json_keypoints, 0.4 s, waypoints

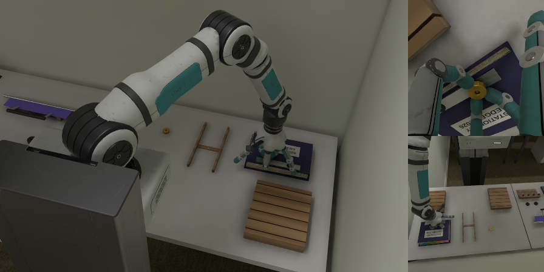R 561 -309 42, 0 0 -100, 100 1 0, 22, tips 0 -18 132, 100 -33 140, 13 15 132, -10 15 132, -94 -30 143. Base. Camera -487 -351 1135, 70 18 -69, 27 -96 2
{"arm": {"points": [561.4, -309.2, 162.4, 540.5, -309.4, 42.4, 582.0, -308.9, 42.3], "thumb": [0.0, -18.0, 132.1], "index": [100.5, -32.5, 139.6], "middle": [12.7, 15.3, 132.3], "ring": [-10.0, 15.4, 132.0], "little": [-93.5, -30.5, 143.1]}, "base": [0.0, 0.0, 0.000]}

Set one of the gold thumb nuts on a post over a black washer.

{"arm": {"points": [560.7, -308.8, 159.5, 547.3, -308.8, 39.5, 573.8, -308.5, 39.5], "thumb": [0.0, -15.2, 130.9], "index": [102.1, -33.0, 138.9], "middle": [9.3, 11.7, 130.0], "ring": [-9.0, 12.9, 129.9], "little": [-94.1, -30.4, 142.4]}, "base": [0.0, -0.1, 0.000]}
